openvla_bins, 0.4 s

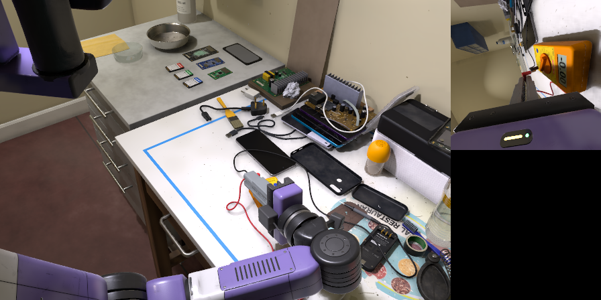R 54 62 835, -45 -42 79, 7 86 50, 6. Camera 667, -1 -75 -66

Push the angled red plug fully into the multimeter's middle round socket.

128 130 130 128 128 128 0
